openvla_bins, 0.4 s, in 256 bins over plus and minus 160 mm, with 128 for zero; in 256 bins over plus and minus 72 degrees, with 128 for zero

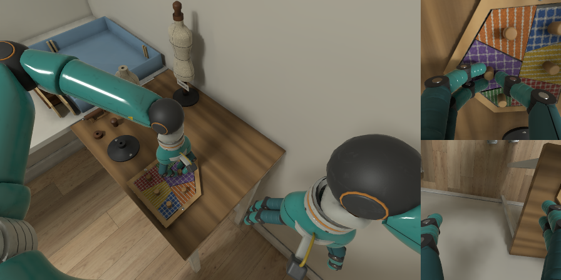R 137 165 390, -2 57 82, -85 -44 29, 126, tips 0 -75 146, 12 74 147, -12 74 147. L -91 86 652, -1 57 82, -79 50 -36, 9, tips 0 14 145, 12 -14 146, -12 -10 146. Base. Camera 1418, 2 -57 -82

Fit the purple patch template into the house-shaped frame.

128 128 128 128 128 128 255 128 128 128 128 128 128 128 128 128 117 97 94 128 126 125 76 128 139 128 128 118 128 128 117 128 128 128 128
